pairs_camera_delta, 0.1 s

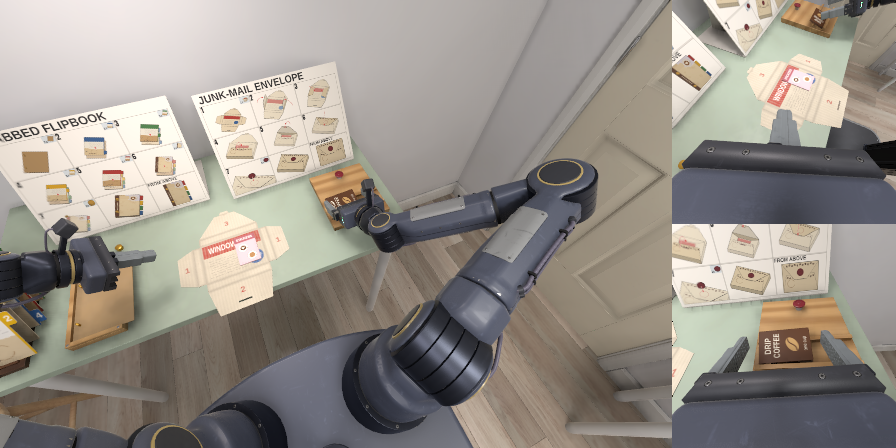R 29 -71 819, -37 -40 84, 91 -34 24, 104. L -413 71 638, 56 -6 83, 68 60 -42, 0. Base. Camera 701, 0 -57 -82

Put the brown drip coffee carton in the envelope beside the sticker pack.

R: position x=-5 y=+1 z=+21 rotation rx=+0.0 ry=+0.0 rz=-0.1 | L: position x=+0 y=+0 z=+0 | base forward=+0 left=+0 turn_left=+0.0
